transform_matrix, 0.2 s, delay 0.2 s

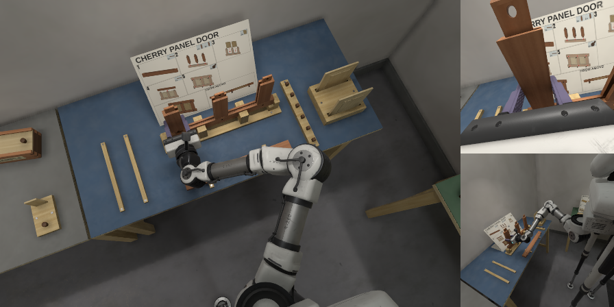R 846 56 178, 96 1 -26, 1 -100 -1, 50. Base. Camera 390 23 1228, 26 -10 -96, -35 -94 0
matrix: 0.265 0.009 0.964 0.846 -0.008 -1.000 0.011 0.056 0.964 -0.011 -0.265 0.178; gripper: 0.050
base: 0.000 0.000 0.000

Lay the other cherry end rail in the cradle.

matrix: 0.264 0.009 0.964 0.846 -0.008 -1.000 0.011 0.056 0.964 -0.011 -0.264 0.168; gripper: 0.040
